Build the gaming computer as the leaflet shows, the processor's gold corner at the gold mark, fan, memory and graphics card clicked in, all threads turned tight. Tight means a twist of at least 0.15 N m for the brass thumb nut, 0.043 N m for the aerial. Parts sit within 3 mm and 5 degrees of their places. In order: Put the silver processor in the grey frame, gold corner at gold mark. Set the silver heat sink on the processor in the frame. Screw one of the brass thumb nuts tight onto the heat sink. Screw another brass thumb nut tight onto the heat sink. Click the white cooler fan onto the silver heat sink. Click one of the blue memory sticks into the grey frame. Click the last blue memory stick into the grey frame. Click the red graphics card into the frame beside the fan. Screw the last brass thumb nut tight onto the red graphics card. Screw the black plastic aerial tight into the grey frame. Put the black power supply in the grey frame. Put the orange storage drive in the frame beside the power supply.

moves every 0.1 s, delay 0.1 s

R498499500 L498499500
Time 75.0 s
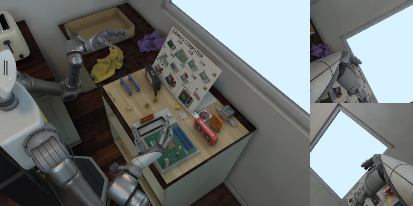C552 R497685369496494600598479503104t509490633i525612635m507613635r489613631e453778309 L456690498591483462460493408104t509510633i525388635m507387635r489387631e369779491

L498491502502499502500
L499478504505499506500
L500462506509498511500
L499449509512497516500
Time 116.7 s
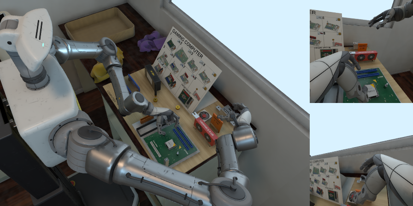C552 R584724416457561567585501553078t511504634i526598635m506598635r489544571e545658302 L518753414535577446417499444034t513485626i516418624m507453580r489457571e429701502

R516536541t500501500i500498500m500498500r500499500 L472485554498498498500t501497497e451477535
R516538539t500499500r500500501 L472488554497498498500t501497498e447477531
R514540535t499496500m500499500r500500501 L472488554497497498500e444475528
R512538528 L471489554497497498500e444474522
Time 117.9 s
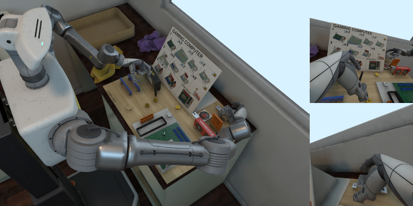C552 R594755441459562567585500553073t511506634i526596635m507595635r489543572e546677338 L484737483548567444424500435029t515481623i516418624m507453580r489457571e359674518

L477491546498498497500
L481493536498498498500
L487495525
L494497511499499499500
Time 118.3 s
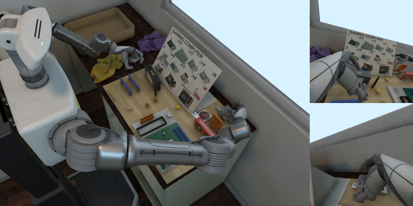C552 R594755441459562567585500553073t511506634i526596635m507595635r489543572e546677338 L475733501551565443425500433029t515481623i516418624m507453580r489457571e348672514

hold
hold
hold
hold
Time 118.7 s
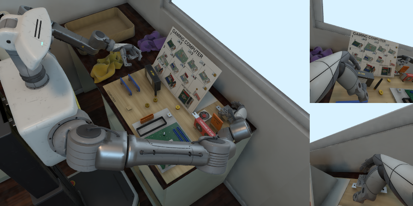C552 R594755441459562567585500553073t511506634i526596635m507595635r489543572e546677338 L474733503552564443426500433029t515481623i516418624m507453580r489457571e347673513

hold
R499498497 L500499498
L501499497
R499499497
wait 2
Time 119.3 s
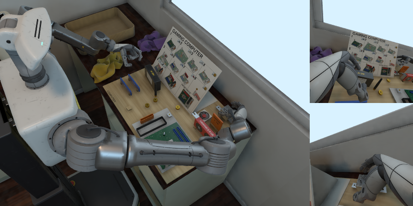C552 R594755441459562567585500553073t511506634i526596635m507595635r489543572e546677338 L475733502552564443426500433029t515481623i516418624m507453580r489457571e347673514

hold
R502506500
R504514501501501500500 L499499499
R505521503
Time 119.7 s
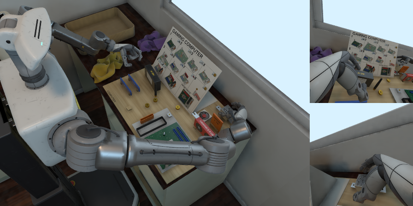C552 R596758441459562567585500552073t511506634i526596635m507595635r489543572e545679341 L475733502552564443426500433029t515481623i516418624m507453580r489457571e347673514

R506522503
R505518503
R502512502
R500506500
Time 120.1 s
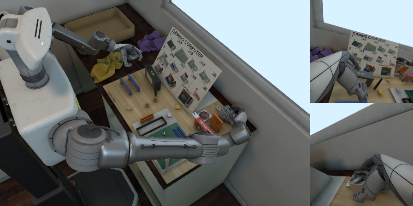C552 R598766443459561567585500552073t511506634i526596635m507595635r489543572e540688350 L475733502552564443426500433029t515481623i516418624m507453580r489457571e347673514

hold
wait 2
Rt500502500i500496500m500497500
Rt501504500i500495500m500495500
Ri500495500m500495500
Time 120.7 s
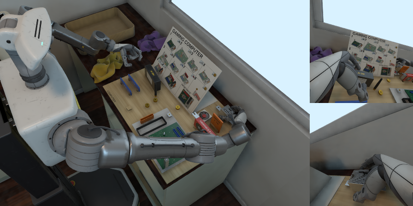C552 R598767443459562567585500552071t511507634i526593635m507594635r489543572e539689351 L475733502552564443426500433029t515481623i516418624m507453580r489457571e347673514

Rt501504500i500495500m500495500
Rt501504500i500495500m500495500
Ri500495500m500495500
Rt501504500i500495500m500495500
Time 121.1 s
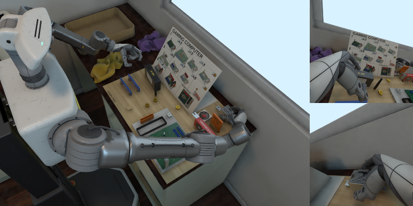C552 R598767443459562567585500552059t512512634i526587635m507587635r489543572e539689351 L475733502552564443426500433029t515481623i516418624m507453580r489457571e347673514

Rt501504500i500495500m500495500
Rt501504500i500495500m500495500
Rt501504500i500499500m500499500
Rt501504500i500501500m500501500
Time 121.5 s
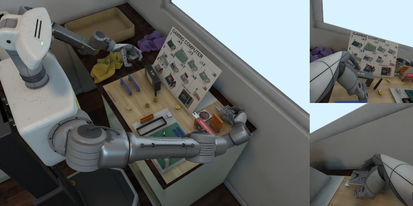C552 R598767443459562567585500552049t513516634i526581635m507581636r489543572e539689351 L475733502552564443426500433029t515481623i516418624m507453580r489457571e347673514

Rt500501500i500499500m500499500
Rt501519496i499489498m500489497r500500498
Rt504538489i498480496m500480494r500500497
Rt506550480i497474492m499475490r500500497
Rt505549481i497475493r500500497
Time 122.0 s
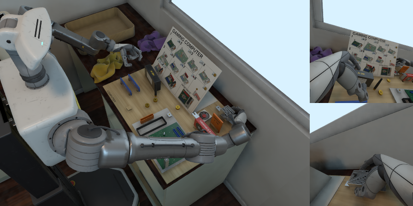C552 R598767443459562567585500552043t514520634i525580635m507580635r489543569e539689351 L475733502552564443426500433029t515481623i516418624m507453580r489457571e347673514

Rt506550480i497473492m499474490r500500497
Rt506549480r500500497
Rt506550479i498473492r500501497
Rt506550479r500501497
Rt506550479r500501497
Rt506550479r500501497
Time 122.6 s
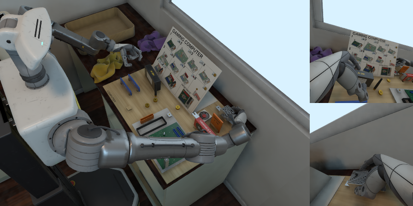C552 R598767443459562567585500552043t514520634i526580635m507580635r489544564e539689351 L475733502552564443426500433029t515481623i516418624m507453580r489457571e347673514

R499496499t506550479
R499485498t506550479r500501498
R498471497t506550479r500501499e515472484
R494456494t506550479r500501499e519459471
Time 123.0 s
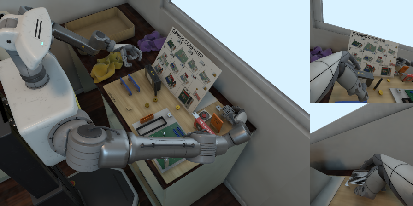C552 R598763443459562567586500552043t514520634i526580635m507580635r489546561e543683347 L475733502552564443426500433029t515481623i516418624m507453580r489457571e347673514

R486447490t506550479e518459458
R474448484500500501500t506550479e510473441
R462455478501500501500t506550479e499499430
R452468472t506550479e485526427
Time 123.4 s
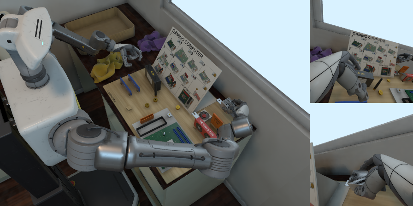C552 R591744439460562568586500551043t514520634i526579635m507580635r489546560e546674321 L475733502552564443426500433029t515481623i516418624m507453580r489457571e347673514

R448480468t506550479e477536435
R445491466t506550479e473535445
R444497467t506550479e471530452
R443502467501499501500t506550479e469527457
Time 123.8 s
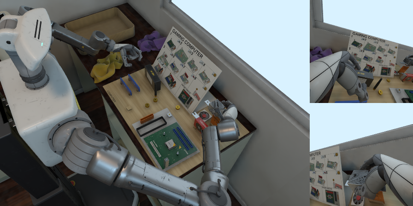C552 R570736425461562568586500550043t514520634i526579635m507580635r489546560e534690295 L475733502552564443426500433029t515481623i516418624m507453580r489457571e347673514

R443506467t506550479e467524460
R443508467t506550479e465522463
R444511468501500501500t506550479e463521465
R445516469t506550479
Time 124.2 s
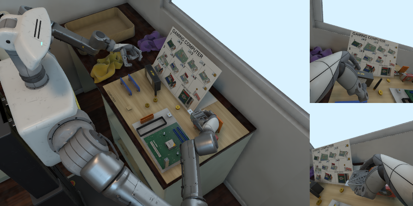C552 R547738412461562568586499550043t514520634i526579635m507580635r489546560e518700278 L475733502552564443426500433029t515481623i516418624m507453580r489457571e348673514

R447520470t506550479
R452525473t506550479
R459527478t506550479
R472525485t506550479
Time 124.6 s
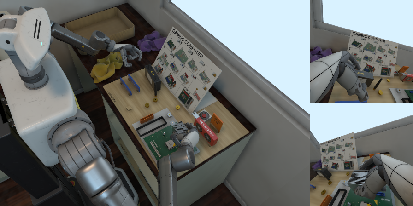C552 R527747400461562568587499550043t514520634i526579635m507580635r489546560e500709267 L475733502552564443426500433029t515481623i516418624m507453580r489457571e348673514

R485519492t506550479
R494511497t506550479
Rt506550479
Rt506550479
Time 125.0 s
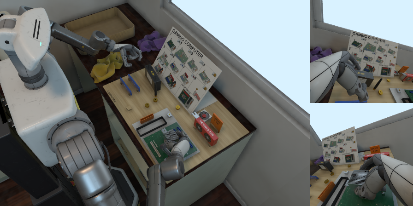C552 R521754397460561568586500550043t514520634i526579635m507580635r489546560e495712266 L475733502552564443426500433029t515481623i516418624m507453580r489457571e348673514

R499498498t506550479
Rt506550479
Rt506550479
Rt506550479
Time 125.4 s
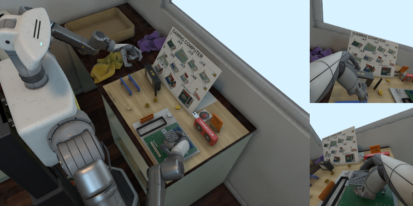C552 R521754397460561568586500550043t514520634i526579635m507580635r489546560e495712266 L475733502552564443426500433029t515481623i516418624m507453580r489457571e348673514

Rt506550479
Rt506550479
Rt506550479
R500499500t506550479
Rt506550479
Rt506550479
Rt506550479
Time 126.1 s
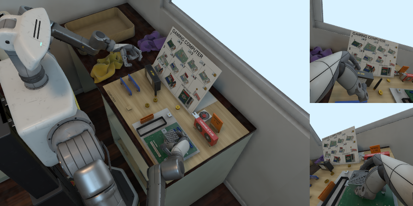C552 R521754397460561568586500550043t514520634i526579635m507580635r489546560e495712266 L475733502552564443426500433029t515481623i516418624m507453580r489457571e348673514

Rt506550479
Rt506550479
R500500499499501500500t506550479
R500502499498502500500t506550479
R500503500498502500500t506550479
R500504500t506550479
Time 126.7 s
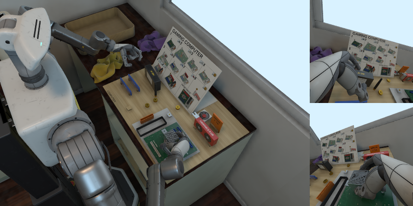C552 R521755397462563568587501549043t514520634i526579635m507580635r489546560e495713267 L475733502552564443426500433029t515481623i516418624m507453580r489457571e348673514

R500504499t506550479
R499505499t506550479
R499505499t506550479
R499507499t506550479
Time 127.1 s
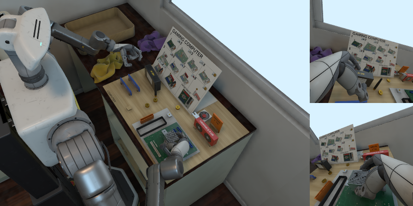C552 R521757397462563568587501549043t514520634i526579635m508580635r489546560e494714267 L475733502552564443426501433029t515481623i516418624m507453580r489457571e348673514

R500507500t506550479
R500504500t506550479
R499504499t506550479
R499504499t506550479
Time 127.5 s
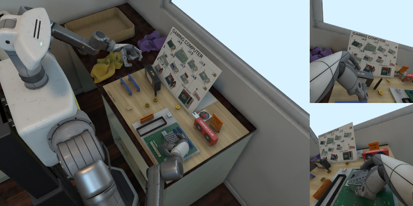C552 R521760397461563568587501549043t514520634i526579635m508580635r489546560e493715267 L475733502552564443426500433029t515481623i516418624m507453580r489457571e348673514

R500505499t506550479
Rt506550479
R499499500t506550479
Rt506550479
